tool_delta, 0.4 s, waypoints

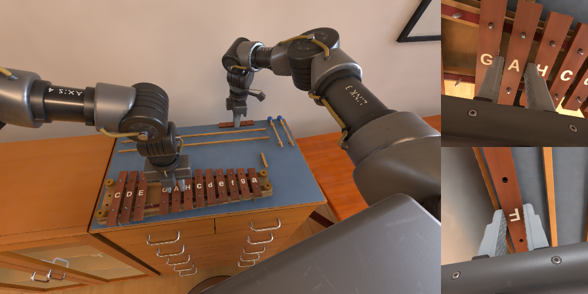R 66 546 606, -1 100 -1, 13 -1 -99, 23. L -132 505 277, 0 100 0, 99 0 12, 28. Base. Camera 1521, 0 76 65, 100 0 0

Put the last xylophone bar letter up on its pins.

R488512455500500499477 L496480469500500500500 B500500500
